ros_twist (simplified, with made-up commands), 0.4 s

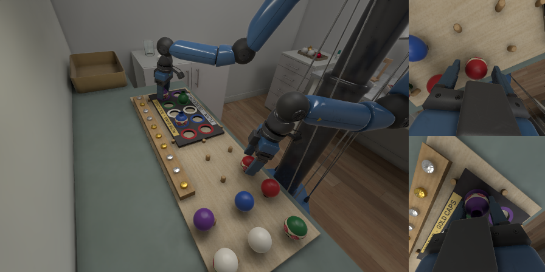R 410 -602 46, 8 -12 -99, -86 -52 -1, 53. L 438 -45 61, 16 -18 -97, -76 -65 0, 75. Base. Camera 836 130 511, -53 -53 -66, -74 67 7

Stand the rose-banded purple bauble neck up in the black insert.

right_twist: {linear: {x: 0.001, y: -0.001, z: -0.008}, angular: {x: 0.00, y: 0.00, z: 0.00}}
right_gripper: {position: 0.047}
left_twist: {linear: {x: 0.001, y: 0.000, z: -0.020}, angular: {x: 0.00, y: 0.00, z: 0.00}}
left_gripper: {position: 0.075}
cmd_vel: {linear: {x: 0.000, y: 0.000}, angular: {z: 0.000}}
